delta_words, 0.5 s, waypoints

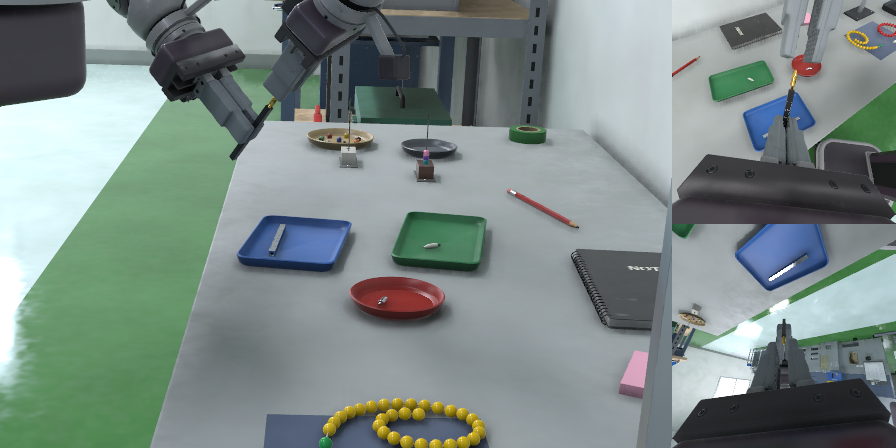R -48 202 1146, -45 72 53, -54 25 -80, 16. L -94 265 1198, 63 66 -42, -65 14 -75, 6. Camera 1201, 1 30 95, 100 -3 0

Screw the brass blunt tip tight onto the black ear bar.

R left 10 down 18 away 12 tipnear 4 cw 6 tipleft 5 close 3 L right 0 tipaway 0 close 6
